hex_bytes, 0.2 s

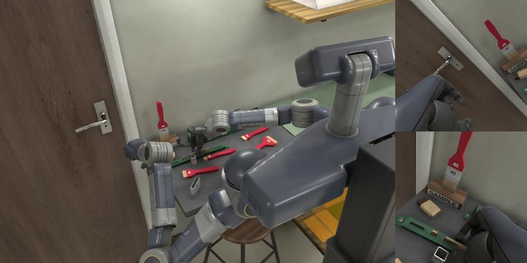R -77 921 1089, -23 97 -11, -43 0 90, 6, tips 15 31 124, 15 61 126, 6 43 74, -10 40 66, -22 39 59. L -255 779 884, -27 93 24, 49 35 -80, 16, tips 15 -25 124, 15 -69 125, 7 -43 74, -10 -40 66, -21 -39 59. Base. Camera 959, -4 60 80, 100 7 0

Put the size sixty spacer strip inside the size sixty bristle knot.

7F1803832800800800FFF80080D8008077DA802800800800800800800800800800800800800800800800D8B800800800800800800800800800800800800800800800800800800
